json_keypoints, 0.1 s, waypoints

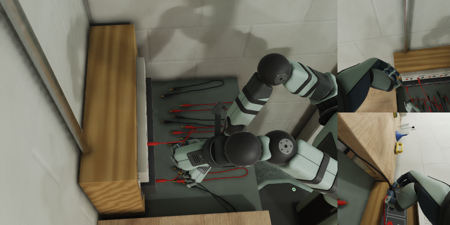R 558 -37 170, 55 -13 -83, 45 88 16, 2, tips 15 28 90, 15 47 92, 6 38 52, -8 36 47. L 586 27 586, 4 -61 -79, -92 -33 21, 9, tips 13 -29 105, 18 -50 105, 3 -50 105, -10 -51 102. Base. Camera 639 380 1363, -2 -50 -87, -100 6 -1
{"right": {"points": [492.5, -21.5, 268.7, 553.4, -46.9, 167.9, 563.5, -27.2, 171.5], "thumb": [14.6, 27.7, 90.2], "index": [15.3, 47.3, 92.1], "middle": [5.5, 38.2, 52.3], "ring": [-8.4, 36.3, 47.1]}, "left": {"points": [581.2, 99.8, 681.5, 573.4, 22.0, 589.4, 599.6, 31.6, 583.5], "thumb": [12.8, -28.8, 104.5], "index": [17.7, -50.0, 105.1], "middle": [3.5, -49.8, 105.2], "ring": [-10.5, -50.6, 102.3]}, "base": [0.0, 0.0, 0.000]}

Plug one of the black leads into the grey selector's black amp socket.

{"right": {"points": [520.6, -55.3, 265.3, 587.8, -65.4, 165.9, 592.8, -46.3, 169.3], "thumb": [15.6, 34.0, 87.3], "index": [16.3, 41.1, 88.6], "middle": [5.6, 37.4, 52.8], "ring": [-8.4, 36.2, 47.2]}, "left": {"points": [579.7, 101.0, 682.3, 571.7, 23.1, 590.2, 598.3, 32.8, 584.3], "thumb": [12.8, -28.4, 104.6], "index": [17.6, -50.6, 105.5], "middle": [3.5, -50.0, 105.3], "ring": [-10.5, -51.2, 102.3]}, "base": [-0.3, 0.1, 0.000]}
